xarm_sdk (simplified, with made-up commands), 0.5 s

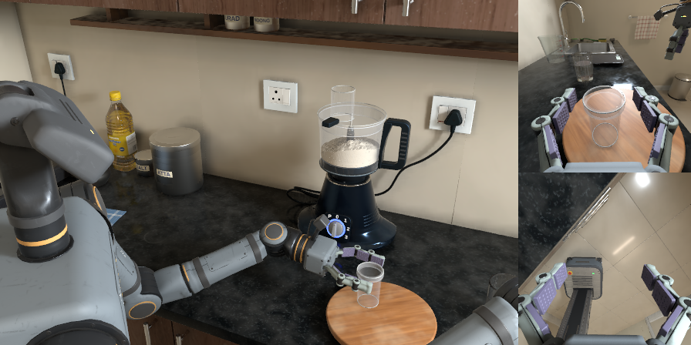R 641 -217 89, 0 0 -100, 0 -100 0, 106. L 639 150 109, 70 -71 -11, -71 -71 0, 84. Camera 149 -611 801, 27 85 -45, 95 -32 -3
right.set_servo_cartesian([641.3, -216.5, 89.4, 179.9, 0.1, 0.0])
right.set_gripper_position(850)
left.set_servo_cartesian([639.2, 149.5, 109.0, 179.3, -83.8, -44.5])
left.set_gripper_position(677)

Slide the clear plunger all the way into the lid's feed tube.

right.set_servo_cartesian([641.6, -216.7, 89.2, 180.0, 0.1, 0.0])
left.set_servo_cartesian([639.5, 149.5, 108.7, 180.5, -83.7, -45.7])
left.set_gripper_position(396)
